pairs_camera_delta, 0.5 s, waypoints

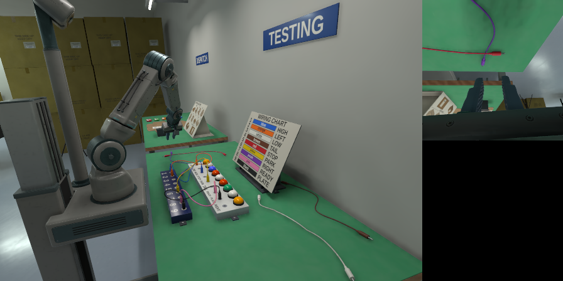R -246 -20 1386, -23 62 75, -89 19 -42, 27. Base. Camera 514, -6 -96 -28

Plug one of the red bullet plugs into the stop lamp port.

position x=-27 y=+18 z=+120 rotation rx=+1.4 ry=+8.1 rz=+2.8 | base forward=+0 left=+0 turn_left=+0.0
